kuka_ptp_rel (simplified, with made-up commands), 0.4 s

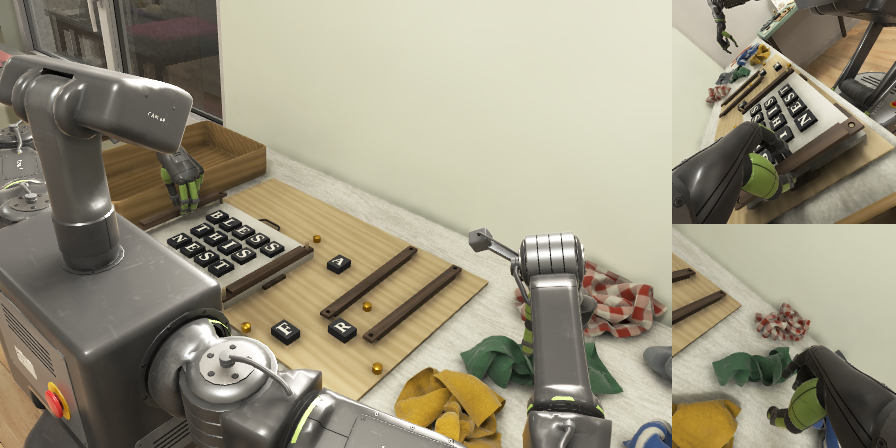R joints 94 78 -76 108 -103 75 -148, 481 -384 157, 0 0 -100, 100 -2 0, 29, tips 15 16 124, 15 77 126, 6 43 74, -10 40 66, -22 39 59. L joints 86 74 -85 73 126 -91 -90, 425 435 62, 0 -1 -100, 1 100 -1, 17, tips 14 -31 124, 23 -63 125, 6 -63 125, -10 -43 56, -22 -42 51. Torso joints 301. Base. Camera -211 -552 724, 66 54 -52, 66 -75 5

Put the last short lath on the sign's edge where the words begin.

R: GRIP(29.8)
L: PTP_REL {A1 -2.02, A2 -0.04, A3 -0.30, A4 0.14, A5 0.09, A6 1.94, A7 -1.26}
L: GRIP(2.5)
L: SET_thumb({thumb_x 0.0, thumb_y 5.5, thumb_z 1.5})
L: SET_index({index_x 0.8, index_y -3.3, index_z 0.8})
L: SET_middle({middle_x 0.3, middle_y -2.3, middle_z 0.6})
